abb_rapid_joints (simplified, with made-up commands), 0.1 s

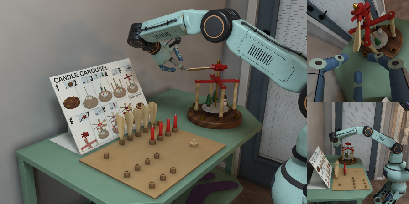R joints -1 50 51 -52 93 -85, 595 -189 1077, -23 -79 -57, -18 61 -77, 44, tips 0 -30 147, 26 15 147, -26 15 146. Torso joints 277. Base. Camera -200 1002 1436, 58 -74 -35, -79 -62 2
MoveAbsJ [-0.9,49.8,50.6,-52.1,92.8,-85.3], v10, fine, tool0;
g_MoveTo 43.7;
Set_thumb [0.0,-30.2,146.9];
Set_index [25.7,14.6,146.6];
Set_middle [-25.6,15.3,146.3];
Set_torso [277.4];
Set_base [0.0,0.0,0.0];

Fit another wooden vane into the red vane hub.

MoveAbsJ [-0.7,42.6,61.1,-42.6,79.4,-80.2], v500, fine, tool0;
g_MoveTo 44.0;
Set_thumb [0.0,-30.1,146.9];
Set_index [26.0,14.7,146.7];
Set_middle [-25.7,15.3,146.3];
